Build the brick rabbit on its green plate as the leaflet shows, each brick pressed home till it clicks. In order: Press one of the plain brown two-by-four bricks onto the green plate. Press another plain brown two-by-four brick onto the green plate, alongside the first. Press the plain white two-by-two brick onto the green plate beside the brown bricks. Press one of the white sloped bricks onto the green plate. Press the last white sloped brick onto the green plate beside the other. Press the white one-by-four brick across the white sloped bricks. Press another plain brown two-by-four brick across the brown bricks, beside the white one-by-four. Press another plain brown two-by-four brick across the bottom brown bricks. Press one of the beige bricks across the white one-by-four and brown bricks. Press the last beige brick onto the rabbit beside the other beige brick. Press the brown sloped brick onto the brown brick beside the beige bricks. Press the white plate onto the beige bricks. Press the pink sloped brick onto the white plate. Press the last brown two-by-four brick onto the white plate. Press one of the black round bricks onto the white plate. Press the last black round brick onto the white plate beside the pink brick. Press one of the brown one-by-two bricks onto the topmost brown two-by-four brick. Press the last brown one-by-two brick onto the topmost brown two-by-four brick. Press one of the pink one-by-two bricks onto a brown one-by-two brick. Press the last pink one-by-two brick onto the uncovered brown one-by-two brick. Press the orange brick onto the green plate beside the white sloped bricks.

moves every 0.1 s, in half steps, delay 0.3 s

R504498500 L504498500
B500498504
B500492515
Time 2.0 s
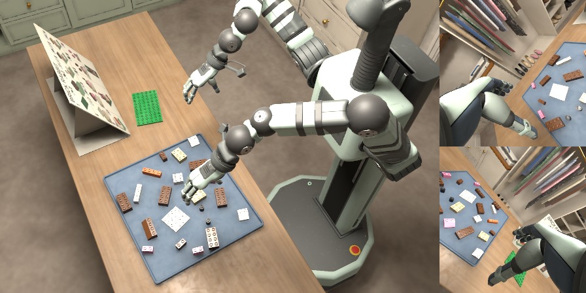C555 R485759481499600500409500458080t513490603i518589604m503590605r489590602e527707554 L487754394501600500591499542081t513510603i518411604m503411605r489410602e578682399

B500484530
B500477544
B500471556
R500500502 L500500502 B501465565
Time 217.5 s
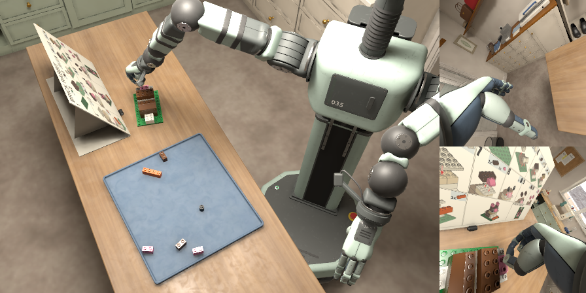C555 R422792524500600500417500556000t515533590i516543591m505537559r491534553e478687489 L564724336500600501541499591081t513510603i518411604m503411605r489410602e629652400

hold
hold
hold
R504498500
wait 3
Rt500501500i500499500
Rt500496500i500505500m500500502r500499502
Rt500492501i499511501m500499503r500499504
Rt500490501i499512500m500499503r500499504
Rm500500503
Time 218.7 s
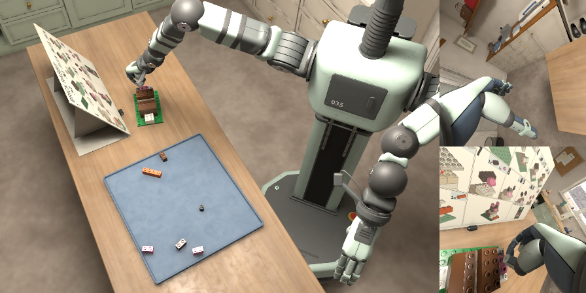C555 R422792524500600500417500556000t515533590i516543591m506537558r491535551e478687489 L564724336500600501541499591081t513510603i518411604m503411605r489410602e629652400

Rt500496500i499504500
hold
hold
hold
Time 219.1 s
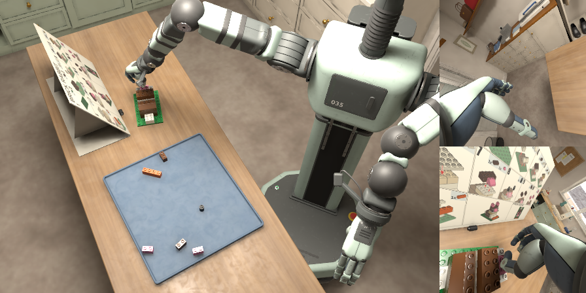C555 R422792524500600500417500556008t515525591i515554592m506536561r492534555e478687489 L564724336500600501541499591081t513510603i518411604m503411605r489410602e629652400

hold
R502486500
R500476500
R498472498
R498478498
R500486500
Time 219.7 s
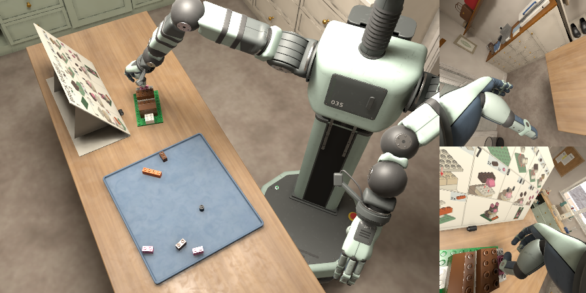C555 R422791524500600500417500556010t515523591i514555592m506536562r491534555e478687489 L564724336501600501541499591081t513510603i518411604m503411605r489410602e629652400

hold
hold
hold
Rt500499501i500501502
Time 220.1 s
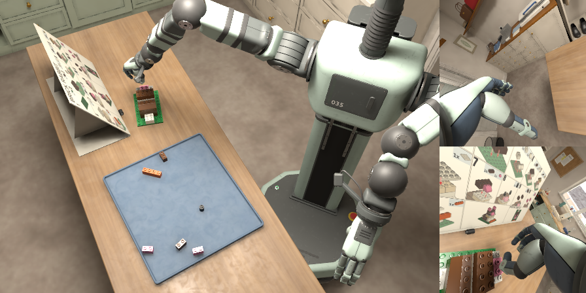C555 R422787524500600500417500556010t515523591i514555592m506536562r491534555e479684488 L564724336500600501541499591081t513510603i518411604m503411605r489410602e629652400

Rt500494507i498508508
Rt500482513i498520513
Rt499474512i498527510
Rt499473506i500524504
Rt498482501i501513500
Rt499491499i501506499
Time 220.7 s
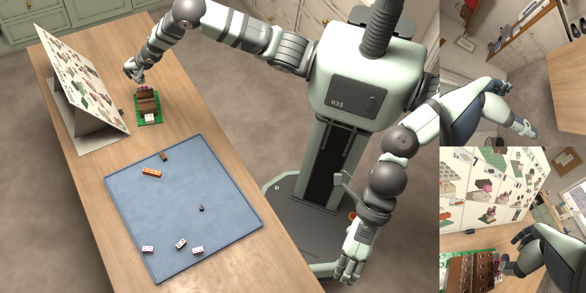C555 R422787524500600500417500556020t515517597i513564600m506536562r491534555e479684488 L564724336500600501541499591081t513510603i518411604m503411605r489410602e629652400

Rt499496499
hold
R500498498500502500500t500507501i500497501
R494498494498506502500t500511501i500493501
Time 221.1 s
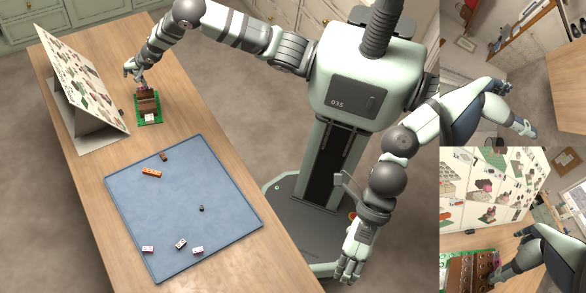C555 R422787524500600500417500556059t513490603i513588604m506536562r491534555e479684488 L564724336500600501541499591081t513510603i518411604m503411605r489410602e629652400

R486498488498512504500t500514501i500490501
R478502482496520506500t500512500i500489500
R472504476496528508500t500512500i500490500
R468506472494532508500t500506500i500490500
R466512470494534510500t500507500i500494500
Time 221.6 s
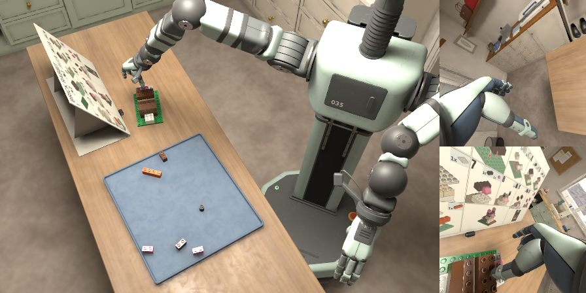C555 R420787522499600499420500559047t513500604i513582605m506536562r491534555e479684487 L564724336500600501541499591081t513510603i518411604m503411605r489410602e629652400

R468520474492534510500t500505500i500495500
R474532480492532508500t500503500i500495500
R478544484492528508500t500499500i500498500
R484554490494522506500t500504500i500494500m500500499r500500499
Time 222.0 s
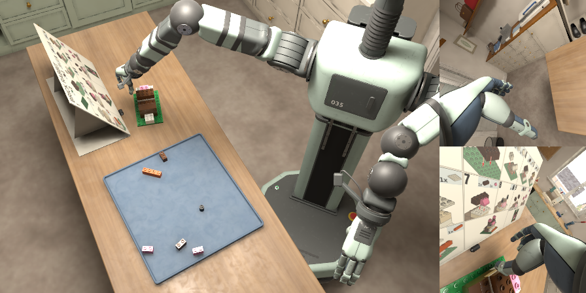C555 R413789516493600496434498576030t513510604i513570605m506536562r491534555e477689486 L564724336500600501541499591081t513510603i518411604m503411605r489410602e629652400

R492558496t500501500i500498500m500500501r500500501
R496550500t500504500i500496500m499500500r501500500
R500536502t500499500i500501500m500500501r500500501
R502518500t500499500
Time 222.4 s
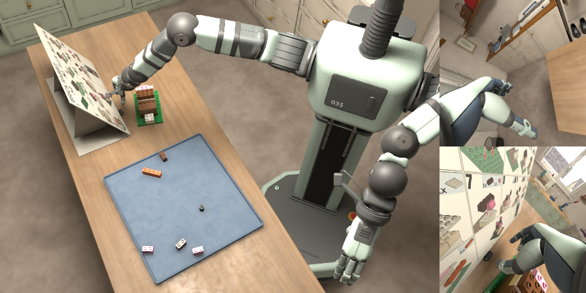C555 R407798512487599492451500587026t513512605i513566605m506536562r491534555e474700487 L564724336500600501541499591081t513510603i518411604m503411605r489410602e629652400

R502506500t500499500
R502498500
hold
hold
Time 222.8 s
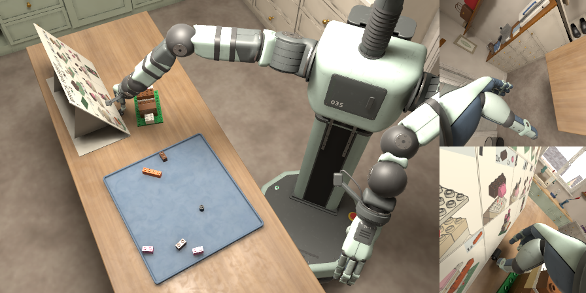C555 R406807512487599492452500588023t513514605i513564605m505536562r492534556e473709488 L564724336500600501541499591081t513510603i518411604m503411605r489410602e629652400

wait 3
R504498500
R502502500
R502506500
R504510500
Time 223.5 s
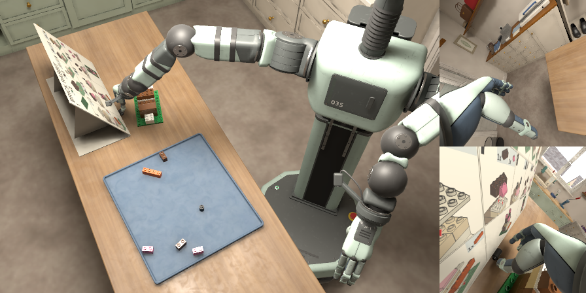C555 R406807512486599492452500588024t513514605i513565605m506536563r492534556e473709488 L564724336500600501541499591081t513510603i518411604m503411605r489410602e629652400

R504510498
R502508498502500502500
R502506500
R502508500
